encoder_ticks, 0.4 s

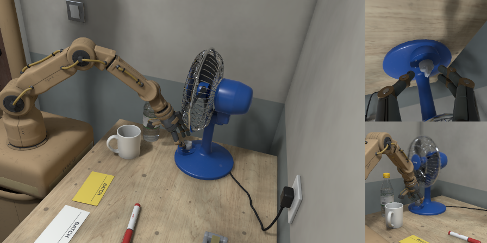R joints -25 47 82 -2 20 -80, 512 212 71, 51 25 -83, -17 97 18, 42, tips 0 -28 122, 10 28 123, -10 28 123. Torso joints 492. Camera 680 -594 651, -19 83 -52, 96 27 9
1768,2580,2979,2024,2274,1141,42,0,-28,122,10,28,123,-10,28,123,492

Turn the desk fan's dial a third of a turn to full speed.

1766,2634,2928,2008,2267,1159,28,0,-20,122,10,22,123,-10,22,123,492
